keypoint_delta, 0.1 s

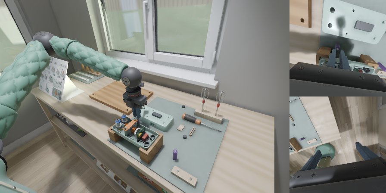R 308 236 127, 0 100 0, 74 0 -67, 110. L -72 459 546, 1 100 0, 80 -1 -60, 13. Base. Camera 553, -4 54 84, 100 7 0

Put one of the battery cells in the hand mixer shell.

R500500500 L500505500500500500500500500 B500500500
